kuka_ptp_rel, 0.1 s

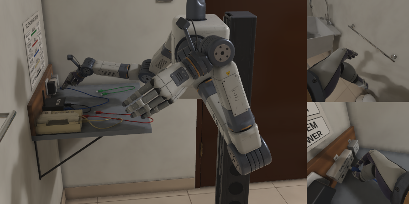R joints 30 36 -4 62 5 -47 93, 694 -589 838, 67 11 -73, 16 -99 0, 4, tips 15 33 124, 16 58 125, 6 45 65, -10 42 57, -21 41 52. L joints -30 40 104 137 87 -101 75, 241 501 1167, 72 -39 -57, -43 -90 8, 96, tips 15 12 123, 21 -106 124, 4 -106 125, -13 -107 122, -28 -104 102. Torso joints 686. Base. Camera 202 1430 1499, 0 -94 -35, -100 0 -2

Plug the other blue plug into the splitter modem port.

R: GRIP(0.0)
R: SET_ring({ring_x 0.0, ring_y -0.1, ring_z 1.2})
R: SET_little({little_x -0.9, little_y -0.8, little_z 0.4})
L: PTP_REL {A1 0.00, A2 0.01, A3 0.05, A4 0.04, A5 0.04, A6 -0.03, A7 0.04}
